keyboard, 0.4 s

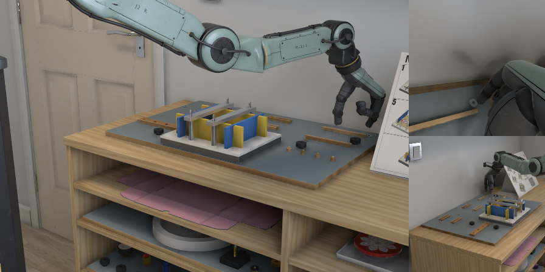R 404 431 1474, -16 98 12, 98 14 17, 46, tips 20 12 147, 20 101 148, 8 52 89, -13 48 80. Base. Camera 495, 0 31 95, 100 0 0

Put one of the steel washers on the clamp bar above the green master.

> d4 f21 w5 x1
